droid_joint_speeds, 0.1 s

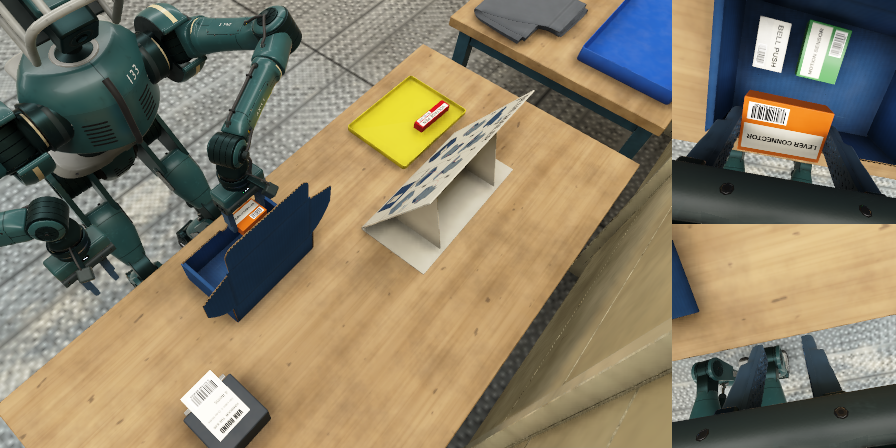R joints 127 68 -113 127 -80 87 -124, 373 -272 921, 15 0 -99, 0 -100 0, 35. L joints 115 18 -108 93 109 -77 70, 466 37 905, 8 -1 -100, 0 -100 1, 74. Torso joints 264. Base. Camera 997 -320 1873, -32 41 -85, 76 65 3

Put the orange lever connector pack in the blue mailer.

[-0.01, -0.02, 0.00, -0.01, 0.00, -0.01, 0.00, 0.69, -0.36, 0.01, -0.18, 0.04, -0.35, 0.30, 0.06, 0.38, 0.001, 0.000, 0.000, 0.00]
